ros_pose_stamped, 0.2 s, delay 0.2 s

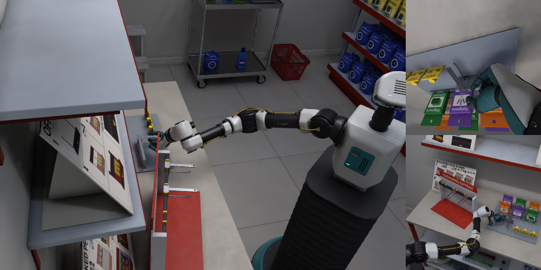R 345 -823 97, 3 -99 -17, 18 17 -97, 6, tips 15 32 124, 16 62 126, 6 43 74, -10 40 66, -21 39 60. Base. Camera 1289 66 1226, -64 -41 -65, -61 79 10
pose: {position: {x: 0.3449, y: -0.8230, z: 0.0973}, orientation: {x: 0.057, y: 0.762, z: -0.641, w: 0.069}}
gripper: {position: 0.0059}
thumb: {thumb_x: 0.0148, thumb_y: 0.0317, thumb_z: 0.1241}
index: {index_x: 0.0155, index_y: 0.0620, index_z: 0.1256}
middle: {middle_x: 0.0063, middle_y: 0.0433, middle_z: 0.0743}
ring: {ring_x: -0.0099, ring_y: 0.0403, ring_z: 0.0658}
little: {little_x: -0.0210, little_y: 0.0391, little_z: 0.0597}
base: {forward: 0.0000, left: 0.0000, turn_left: 0.000}

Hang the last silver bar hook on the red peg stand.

pose: {position: {x: 0.3325, y: -0.8267, z: 0.0658}, orientation: {x: 0.043, y: 0.759, z: -0.645, w: 0.085}}
gripper: {position: 0.0057}
thumb: {thumb_x: 0.0148, thumb_y: 0.0316, thumb_z: 0.1241}
index: {index_x: 0.0154, index_y: 0.0619, index_z: 0.1256}
middle: {middle_x: 0.0063, middle_y: 0.0433, middle_z: 0.0744}
ring: {ring_x: -0.0099, ring_y: 0.0403, ring_z: 0.0653}
little: {little_x: -0.0216, little_y: 0.0391, little_z: 0.0598}
base: {forward: 0.0001, left: 0.0001, turn_left: 0.000}
